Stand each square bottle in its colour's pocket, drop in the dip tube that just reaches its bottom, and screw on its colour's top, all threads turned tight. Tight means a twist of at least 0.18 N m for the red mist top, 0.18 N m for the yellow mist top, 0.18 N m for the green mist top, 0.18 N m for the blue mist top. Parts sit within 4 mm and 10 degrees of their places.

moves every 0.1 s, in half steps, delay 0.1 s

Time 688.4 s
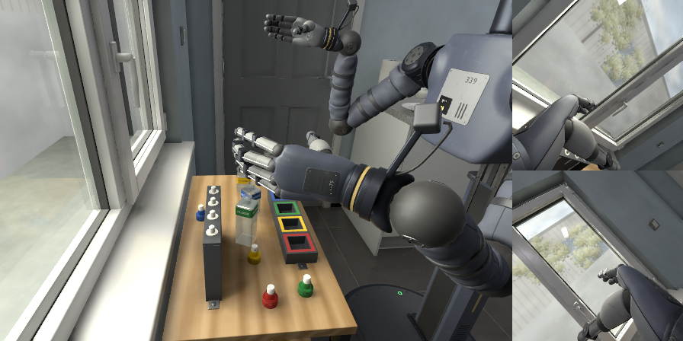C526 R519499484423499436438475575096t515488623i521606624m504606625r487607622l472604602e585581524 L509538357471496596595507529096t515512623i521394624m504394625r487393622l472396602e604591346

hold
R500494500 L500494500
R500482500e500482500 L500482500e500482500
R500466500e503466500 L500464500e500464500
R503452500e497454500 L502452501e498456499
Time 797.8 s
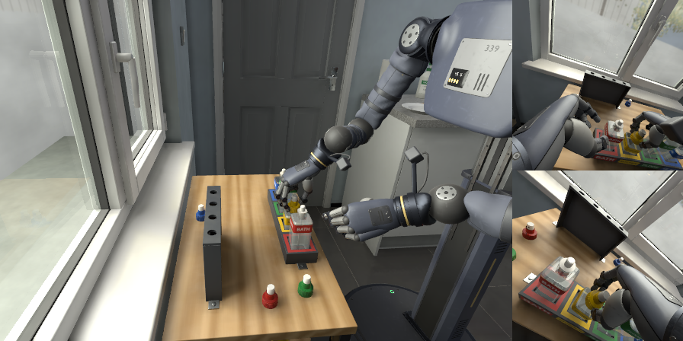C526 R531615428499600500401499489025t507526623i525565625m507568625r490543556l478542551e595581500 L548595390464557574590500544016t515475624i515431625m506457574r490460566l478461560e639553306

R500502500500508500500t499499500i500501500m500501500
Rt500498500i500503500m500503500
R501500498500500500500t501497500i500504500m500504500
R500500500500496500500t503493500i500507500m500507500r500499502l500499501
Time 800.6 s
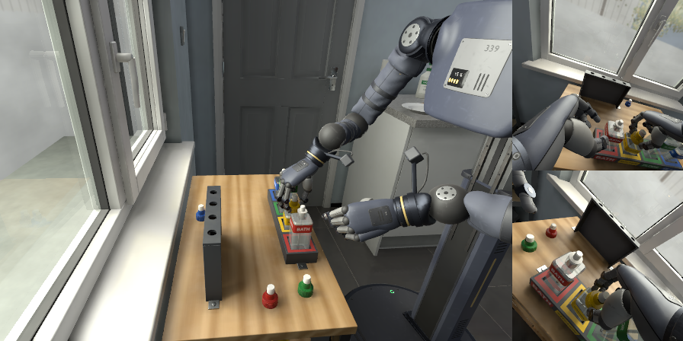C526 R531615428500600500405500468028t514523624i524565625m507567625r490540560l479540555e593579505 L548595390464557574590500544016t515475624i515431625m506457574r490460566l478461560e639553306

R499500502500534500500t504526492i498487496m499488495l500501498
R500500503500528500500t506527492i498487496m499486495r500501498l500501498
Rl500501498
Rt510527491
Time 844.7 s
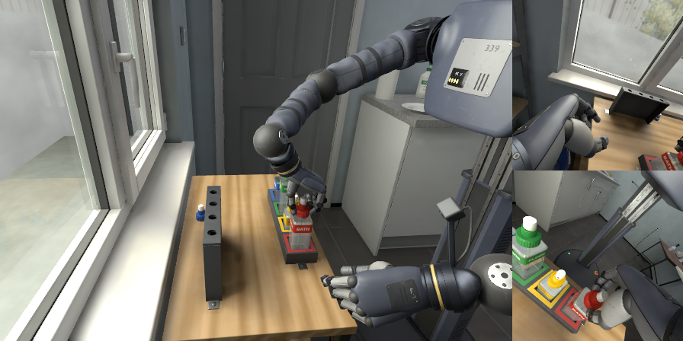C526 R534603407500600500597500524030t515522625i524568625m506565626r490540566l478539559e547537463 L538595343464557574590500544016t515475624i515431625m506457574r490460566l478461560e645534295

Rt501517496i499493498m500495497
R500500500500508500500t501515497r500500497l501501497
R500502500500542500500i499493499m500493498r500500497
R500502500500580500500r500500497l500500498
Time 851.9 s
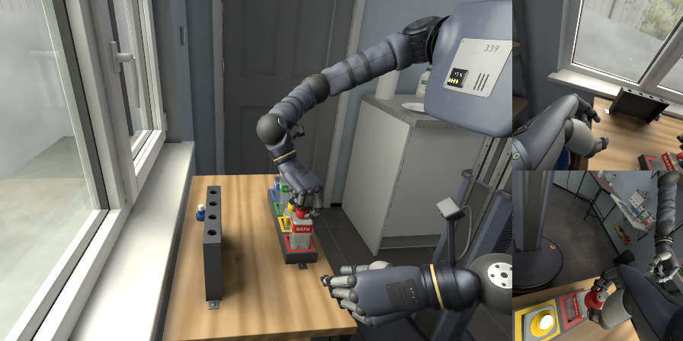C526 R533604407500600501562501421026t514524624i524565626m506565625r490541558l479540553e549544493 L538595343464557574590500544016t515475624i515431625m506457574r490460566l478461560e645534295

R500502500497596500500r500501498l500501498
R501502498497594500500e532526560
R502502497497592500500e552560538
R501502498500592500500t506529490r499502499e562578518
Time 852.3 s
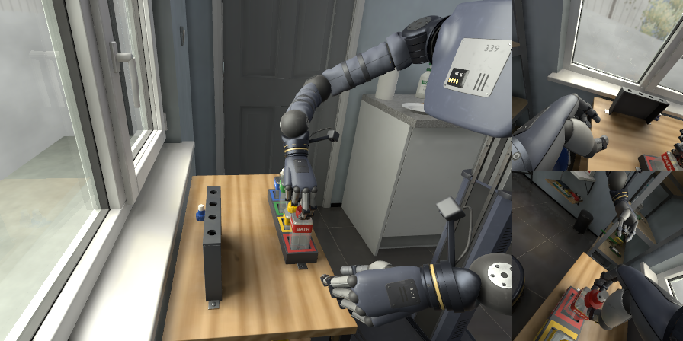C526 R533604407500600500495500400026t514524624i524566626m506566625r490542556l478541551e557551506 L538595343464557574590500544016t515475624i515431625m506457574r490460566l478461560e645534295

R500502500500594500500
R500502500500598500500
R498502499502596501500
R498502499502578501500
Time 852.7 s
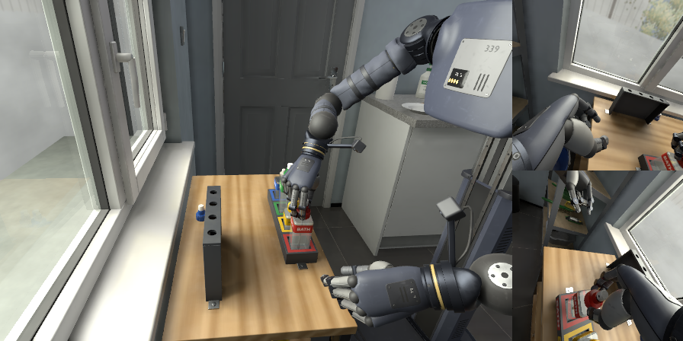C526 R533605407500600500430500428026t515525624i524566626m506566625r490543556l478541551e567565503 L538595343464557574590500544016t515475624i515431625m506457574r490460566l478461560e645534295

R500502500502560501500
R500502500502554501500i497482494m499488496
R500502500502552501500
R500502500500552500500
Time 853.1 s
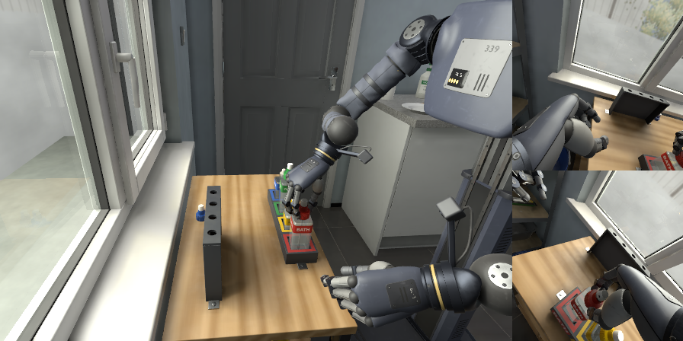C526 R533605407500600499407499464026t513525624i524566626m506566625r490543556l478541551e573572494 L538595343464557574590500544016t515475624i515431625m506457574r490460566l478461560e645534295

R500502500501552498500
R500502500503552500500t509528491m500487495
R500500500503548500500t512528490e504506455
R502500501503528500500t515529490
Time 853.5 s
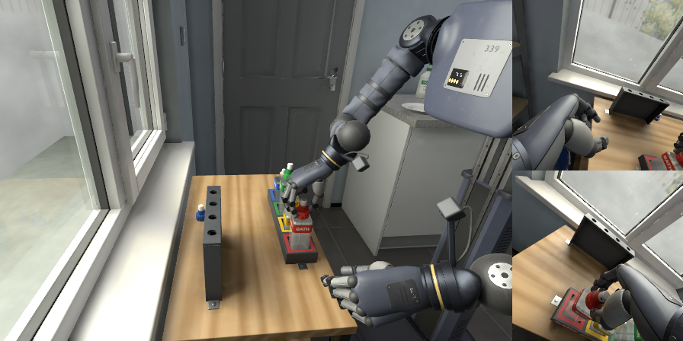C526 R533605407500600499400500501025t507525623i525564625m507567625r490543556l478541551e576575484 L538595343464557574590500544016t515475624i515431625m506457574r490460566l478461560e645534295

hold
R500500503500504500500t518529490m499486494
hold
Rt519529490
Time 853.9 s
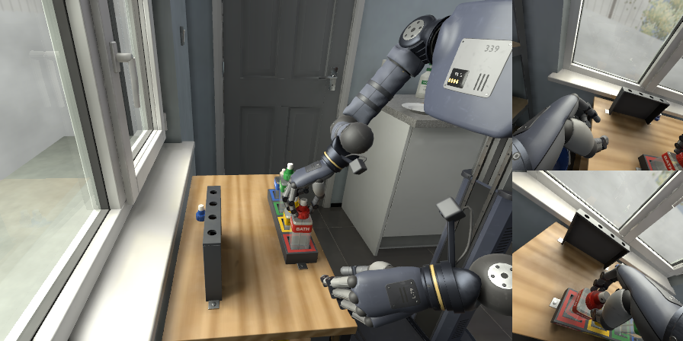C526 R533605407499600500400499504025t507525623i525564625m507567625r490543556l478541551e576575483 L538595343464557574590500544016t515475624i515431625m506457574r490460566l478461560e645534295

Rt514521494i497489496m499490496
R500500500501506498500t504506499i499497499m500497499
R500500500501508498500t499499500i500501500m500501500
R500500503500506500500t500498500i500502500m500502500
Rt501497500i500504500m500503500
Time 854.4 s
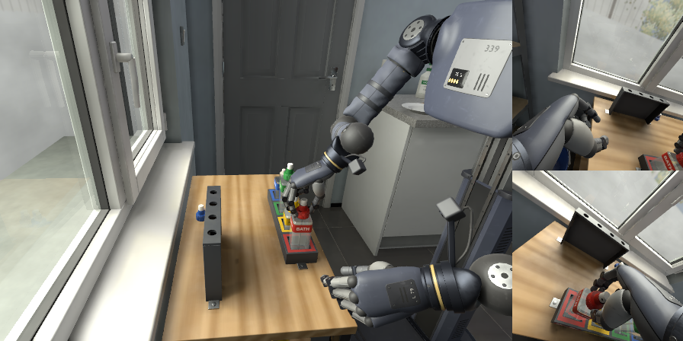C526 R533605407500600500400500507028t506523623i525565625m507568625r490543556l478541551e576575482 L538596343464557574590500544016t515475624i515431625m506457574r490460566l478461560e645534295

R500500500500498500500t502497500i500505500m500504500
R500500500500488500500t505493500i499511500m500507500r500499502l501498503
R500498500500462500500t506495501i499508500r500498506l501498505
R500498500500446500500r500499504l500499504e478480554
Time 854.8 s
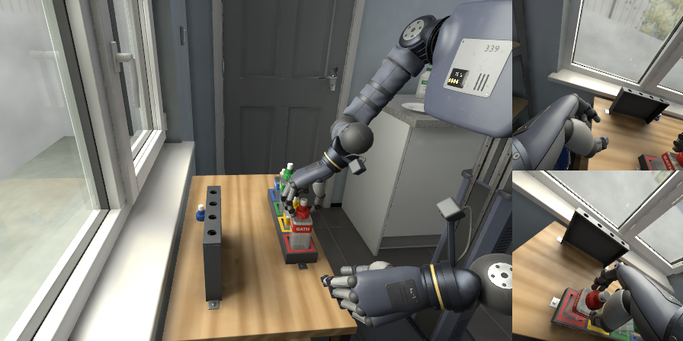C526 R533605407500600500400500499042t510518624i525574626m507575625r490542557l478540553e575574486 L538596343464557574590500544016t515475624i515431625m506457574r490460566l478461560e645534295

R500498500500462500500t503500501r500499506
Rt502501500r500499505l500500502
Rr500498503
R501500498r500500502l501500502
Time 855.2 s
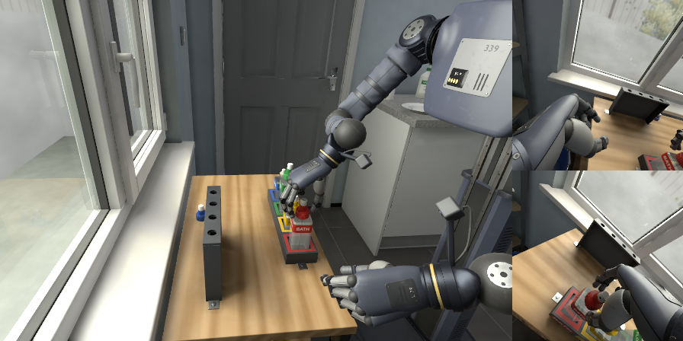C526 R533605407500600500403500477044t514517624i524576625m507576625r490540564l478539557e573572491 L538595343464557574590500544016t515475624i515431625m506457574r490460566l478461560e645534295

Rl501500502
Rt501501500i500499500m500499500l501500502
Rt501505500i500495500m500495500
hold
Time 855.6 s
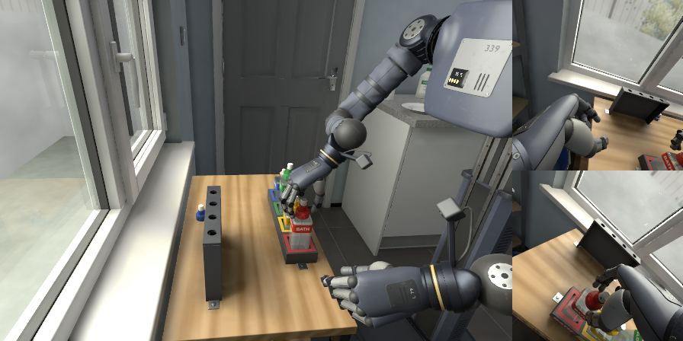C526 R533605407500600500403500477043t515518624i524576626m507576625r490541566l479539559e573572491 L538595343464557574590500544016t515475624i515431625m506457574r490460566l478461560e645534295

Rt500504500i500494500m500495500
Rt500504500i500494500m500495500
Ri500494500m500495500
Rt500499500i499494500m500495500
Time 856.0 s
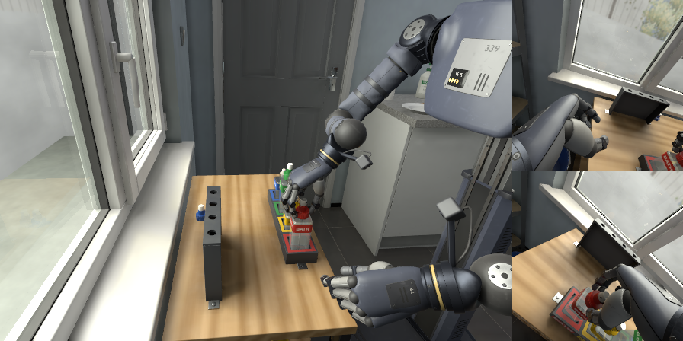C526 R533605407500600500403500477031t515523624i524568626m507569626r490541566l479539559e573572491 L538596343464557574590500544016t515475624i515431625m506457574r490460566l478461560e645534295

Ri499494500m499500500
Rt500509499i499497499m499497499
Rt502521495i499494498m499493497r500500497l500500498
Rt502523494i499493497m500491496
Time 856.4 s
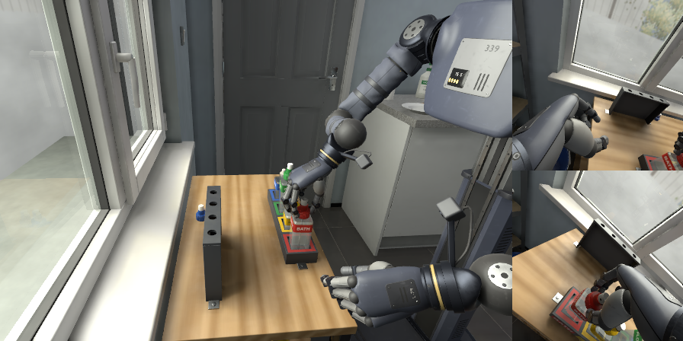C526 R533605407500600500403500477029t515523625i524565626m506567626r490541566l479539559e573572491 L538596343464557574590500544016t515475624i515431625m506457574r490460566l478461560e645534295

Ri499491497m500490496r500500497l501500497
R500500500500504500500i498488497m500488496r500500497
R500500500500514500500t502521495i498488497l501501498
R500500500500524500500t502521494r500500497l500500498
